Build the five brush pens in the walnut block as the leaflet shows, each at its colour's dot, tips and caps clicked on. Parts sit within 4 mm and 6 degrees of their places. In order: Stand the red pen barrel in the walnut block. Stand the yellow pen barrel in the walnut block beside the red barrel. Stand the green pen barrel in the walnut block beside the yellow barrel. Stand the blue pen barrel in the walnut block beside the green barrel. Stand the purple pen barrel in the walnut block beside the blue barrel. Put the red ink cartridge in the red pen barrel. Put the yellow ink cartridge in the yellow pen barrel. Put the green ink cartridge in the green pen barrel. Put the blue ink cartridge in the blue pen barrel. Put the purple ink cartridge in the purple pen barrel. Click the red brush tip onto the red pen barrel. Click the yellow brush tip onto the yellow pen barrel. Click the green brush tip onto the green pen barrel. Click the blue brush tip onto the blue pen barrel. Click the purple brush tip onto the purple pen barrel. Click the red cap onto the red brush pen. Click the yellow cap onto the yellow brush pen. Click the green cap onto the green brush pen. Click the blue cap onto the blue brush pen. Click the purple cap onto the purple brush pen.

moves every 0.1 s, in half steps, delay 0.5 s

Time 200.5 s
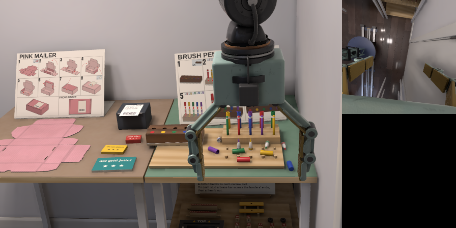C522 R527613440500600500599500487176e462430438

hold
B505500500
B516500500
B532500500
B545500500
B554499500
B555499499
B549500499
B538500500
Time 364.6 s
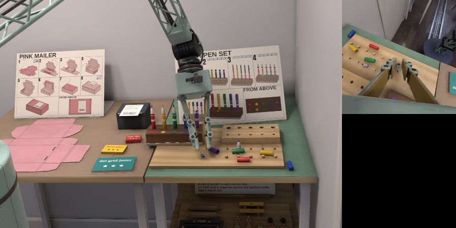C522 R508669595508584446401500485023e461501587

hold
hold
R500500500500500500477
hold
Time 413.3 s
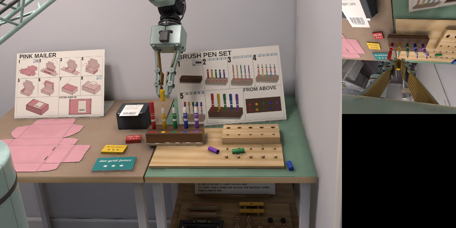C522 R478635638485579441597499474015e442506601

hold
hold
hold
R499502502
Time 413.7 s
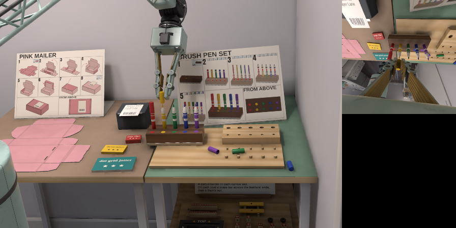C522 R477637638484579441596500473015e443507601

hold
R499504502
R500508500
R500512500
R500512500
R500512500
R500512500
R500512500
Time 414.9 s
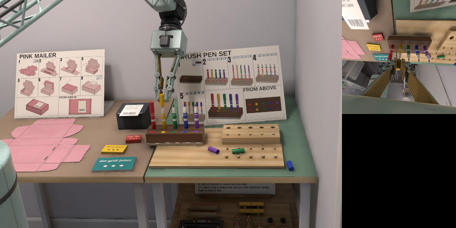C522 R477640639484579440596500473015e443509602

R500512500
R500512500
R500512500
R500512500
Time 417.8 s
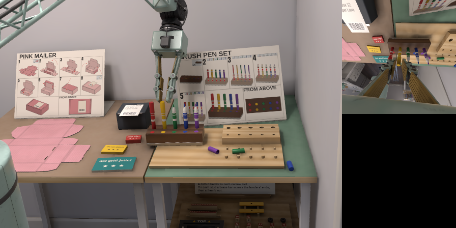C522 R479638641483581444596500472022e444504600

R558498455537540487500
R560498453536540485500
R560496453534542481500
R561496452531542479500
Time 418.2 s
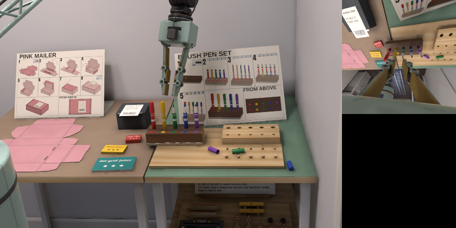C522 R487634635477592468589506454026e453482582

R561498452526542475500
R561500452522542474500
R562498450520542473500
R563500449518542468500
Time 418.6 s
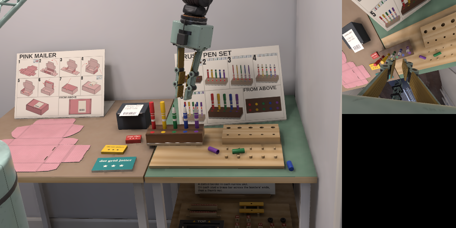C522 R497634627480598495575512436026e458469568

R563504449515540466500
R558510452511538465500
R551528457505536463500
R539550462502532460500
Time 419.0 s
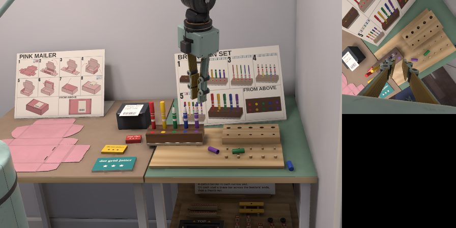C522 R512633616500598519552516416026e460455550

R528578466498530459500
R524584478496528458500
R518586484492524457500
R517584486489522454500
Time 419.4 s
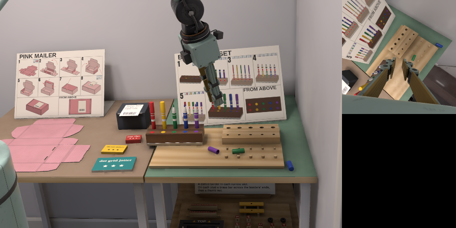C522 R525633606528592526531517406026e459452548

R516580487486518457500
R509574489488514461500
R505556494492510472500
R498538499496506483500
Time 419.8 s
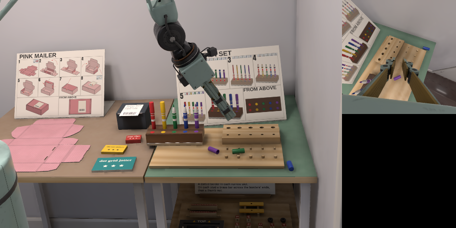C522 R531646600552583520517512402026e461463558

R497520503
R497514503498502496500
hold
hold
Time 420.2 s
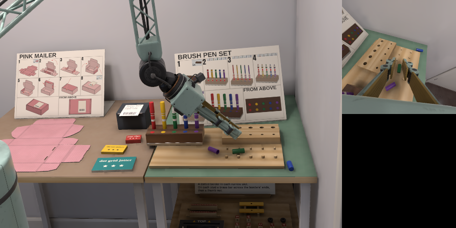C522 R535663596575566506506502400026e462492581

R502502501
hold
hold
hold
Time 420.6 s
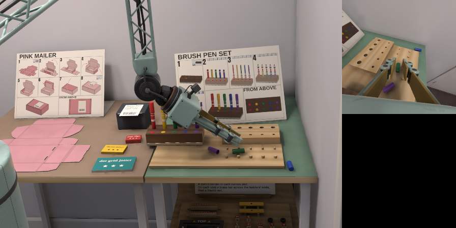C522 R534667596579562503504500400026e461497585

hold
R500506500500498500497
R500514500
R500524500
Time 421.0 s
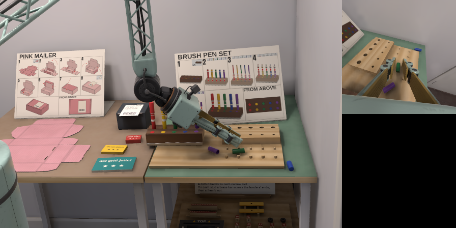C522 R535667597579562503504500400026e461497585

R500530500
R498528499
R498522499
R498514499
R500508500
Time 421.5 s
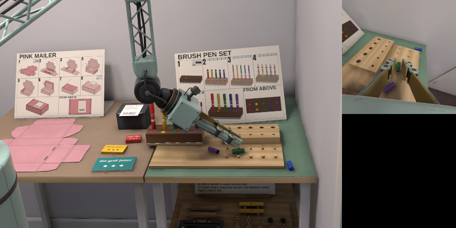C522 R535669597579562504505500400023e462500585

hold
hold
R500500500500500500477
hold
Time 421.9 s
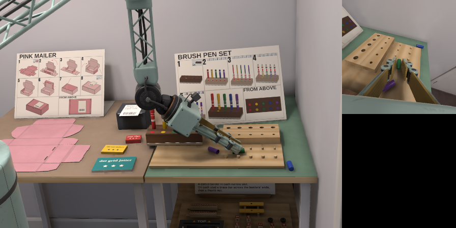C522 R534674597579561504505500400023e463504587

hold
hold
hold
hold
hold
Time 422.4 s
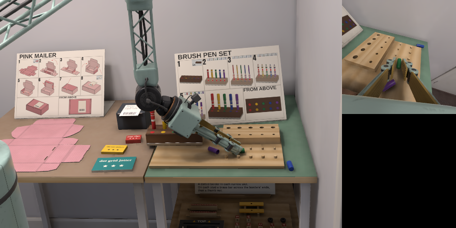C522 R535675597579561504505500400018e463505587

hold
R500490500
R500476500500500503500
R497454503503498513500
R496440507505494522500
R494430511509490533500
R491430511510488542500
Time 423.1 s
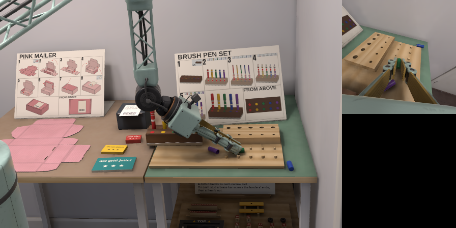C522 R535674597579561504505500400015e463504587

R485426511509484546500
R484420513507480548500
R486416514507476548500
R486418514506474546500
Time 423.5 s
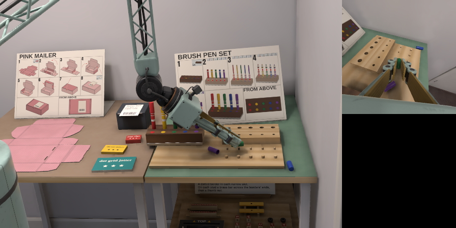C522 R534665598573568507507503400015e462487578

R482424516503470544500
R477432522498468540500
R468450536494466539500
R456468547487462538500
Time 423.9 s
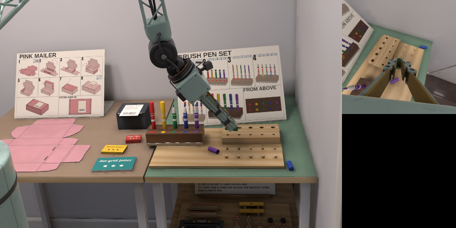C522 R531650600551584517516510402015e462463558

R448490550485460537500
R444498549482458534500
R442500551479458532500
R442502551476458529500
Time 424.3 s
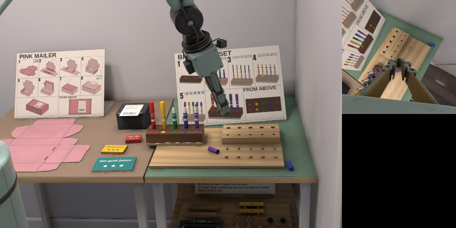C522 R526635604522594524531517407015e462453546

R442502548473458527500
R442502548471458525500
R445502548467460522500
R445504548463460519500
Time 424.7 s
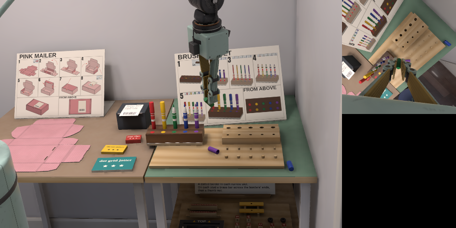C522 R515633613493599513553515417015e464460553

R445504548460462517500
R446504546459464512500
R450506542461468509500
R455512535465474508500
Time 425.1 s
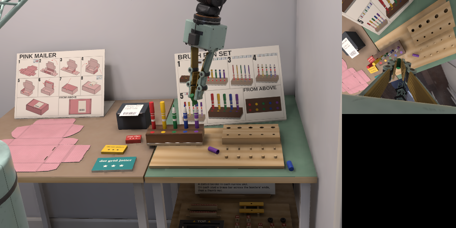C522 R504632623476596490573511433015e462476569

R471516523475482505500
R485518511485492503500
R495514503
R497510500499500502500
